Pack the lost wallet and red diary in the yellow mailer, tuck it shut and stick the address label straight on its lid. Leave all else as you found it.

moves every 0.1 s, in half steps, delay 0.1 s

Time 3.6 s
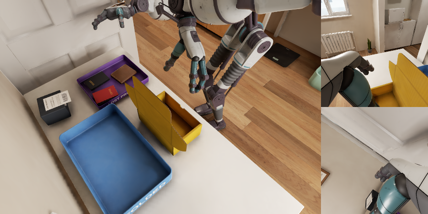C554 R430653494488503401401500512119t521486652i530630654m506630655e555696599 L513637382465589470437502577119t521513652i530370654m506370654e582543349

hold
B498502504
B494507513
B488514525
B481521538
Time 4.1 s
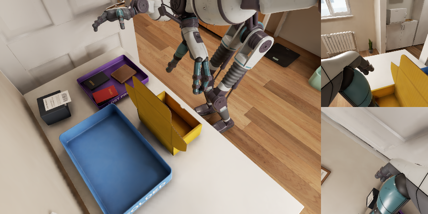C554 R433654486491502400400500509119t521486652i530630654m506630655e555696596 L519637378467589468434502575119t521514652i530370654m506370654e591543346

B476526548
B472530556
B469532561
B468533562
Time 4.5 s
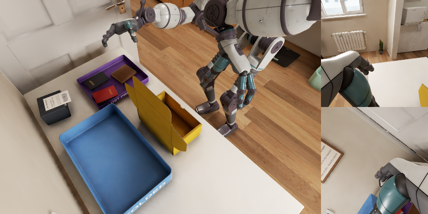C554 R455654451507503400400500493119t521486652i530630654m506630655e557696580 L557637358472589464423502564119t521514652i530370654m506370654e633543339

B469532561
B472529557
B475526550
B480521540
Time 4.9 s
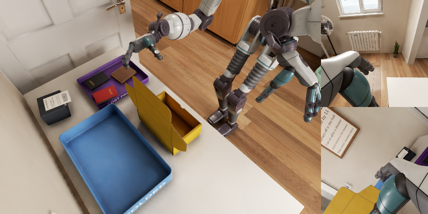C554 R484653420524503403403500476119t521486652i530630654m506630655e563696563 L600637345478589460413501550119t521514652i530370654m506370654e677543339

B486516529
B492509517
hold
hold
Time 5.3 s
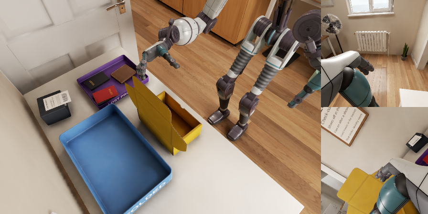C554 R495653410529503404404500471119t521486652i530630654m506630655e565696557 L616637342480589458411501545119t521514652i530370654m506370654e693543340

hold
hold
hold
hold
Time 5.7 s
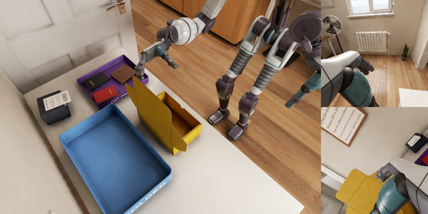C554 R494654411529502404404500471119t521486652i530630654m506630655e565696558 L614637342481589458411502545119t521514652i530370654m506370654e692543340

hold
hold
hold
hold
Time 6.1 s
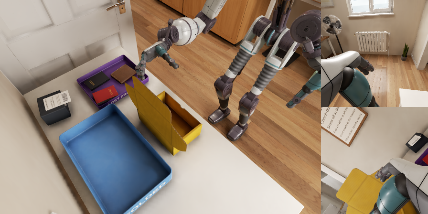C554 R494654410529503404404500471119t521486652i530630654m506630655e565696558 L614637342481589458411502545119t521514652i530370654m506370654e692543340

hold
hold
L502504503504498502500
L503510508508496504500e509500503
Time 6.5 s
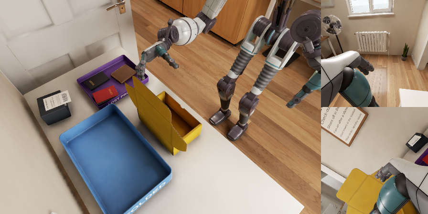C554 R494653410529503404404500471119t521486652i530630654m506630655e565696558 L615637343480589459410501544119t521514652i530370654m506370654e693543340

L502514511512494507500e512498504
L503518515517492508500e518500505
L504520521521490510500e526504507
L503524527525486512500e529504507
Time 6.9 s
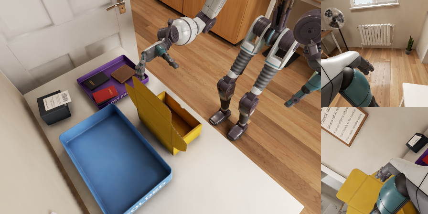C554 R494654410529503404404500471119t521486652i530630654m506630655e565696558 L615641346477592468408491539119t521514652i530370654m506370654e696543341

L499524532528484517500e535506510
L494524538533482521500e539508512
L489522545535478524500e542512513
L481518551539476527500e542516513
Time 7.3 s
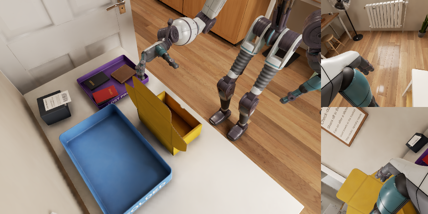C554 R494653410529502404404500471119t521486652i530630654m506630655e565696558 L614646355467593485407470521119t521514652i530370654m506370654e703545343

L472512555542472530500e545518513
L460502555545470535500e549524516
L449492558547466538500e549528516
L438480555549464542500e549532516
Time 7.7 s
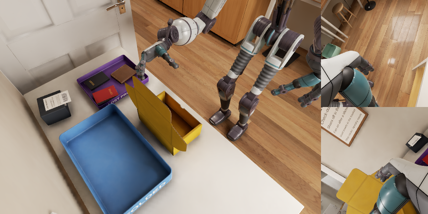C554 R494654410529503404404500471119t521486652i530630654m506630655e565696558 L606647366449586502414450493119t521514652i530370654m506370654e710547345

L428466550550460543500e552540513
L421452540552458545500e552548513
L415436528551456548500e548552514
L410420512552452549500e547560512
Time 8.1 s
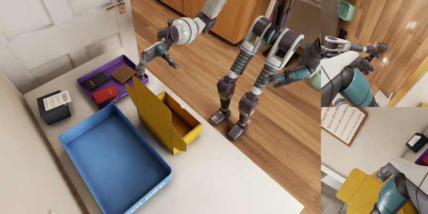C554 R494654410529503404404500471119t521486652i530630654m506630655e565696558 L587636377420560510446437444119t521514652i530370654m506370654e721555349

L410408498555450550500e541562511
L414402475556448552500e538570511
L420396455556446549500e529576507
L429394437555444547500e526578507
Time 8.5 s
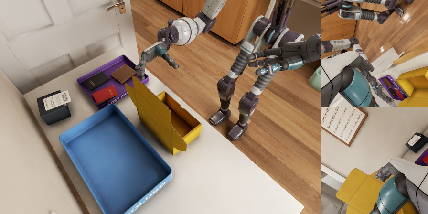C554 R494653410529502404404500471119t521486652i530630654m506630655e565696558 L569613372404528493494457410119t521514652i530370654m506370654e728566351

L440404420556444544500e517580503
L451412405554444541500e512580499
L464430395554446534500e504578499
L474446392553446529500e497578499
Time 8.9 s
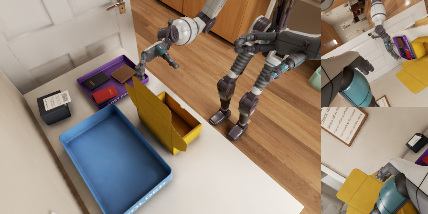C554 R494653410529503404404500471119t521486652i530630654m506630655e565696558 L559594352408512462538500408119t521514652i530370654m506370654e731579351

L484466393552448523500
L489480397550452517500
L493500406549456513500e483566492
L495518412549456508500e477570491
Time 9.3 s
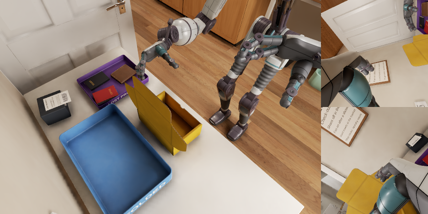C554 R494653410529503404404500471119t521486652i530630654m506630655e565697557 L557590330424520439564537433119t521514652i530370654m506370654e729591350

L498534425547462502500e476562492
L500538442542468498500e476548492
L500542457541472497500e477540491
L501544468537476495500e473538492
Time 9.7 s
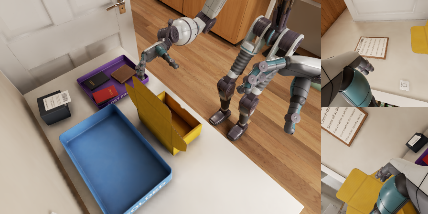C554 R494654410529503404404500471119t521486652i530630654m506630655e565696558 L558599316440543432577553465119t521514652i530370654m506370654e724601348

L499544477533480492500e476532492
L498540487529484490500e480524492
L497538492525488491500e480520492
L498534497522492493500e482520495
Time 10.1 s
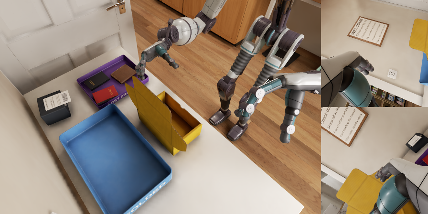C554 R494654410529503404404500471119t521486652i530630654m506630655e565696558 L558609313451561438583554487119t521514652i530370654m506370654e719607346

L500524500517494493500e486514497
L499518503513494494500e492506496
L499514503508496497500e493506497
L498506501
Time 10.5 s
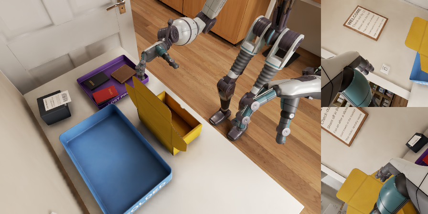C554 R494654410529503404404500471119t521486652i530630654m506630655e565696558 L558613313456569442586551495119t521514652i530370654m506370654e717609346

L500500500502500499500
hold
hold
hold
